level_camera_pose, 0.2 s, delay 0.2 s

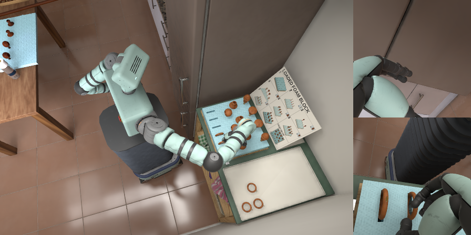R 273 1260 411, 25 94 -24, -90 32 30, 10, tips 15 23 90, 14 56 92, 5 37 62. L -375 1524 965, 3 94 33, -92 16 -35, 81, tips 13 10 103, 18 -89 104, 3 -90 105. Base. Camera 2216, -3 91 42, 100 3 0
R568815353525594476410532530010t500500500i500500500m500500500 L406881491503594533408516465081t500500500i500500500m500500500 B500500500

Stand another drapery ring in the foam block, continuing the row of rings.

R574815342526596492404525487010m500501499
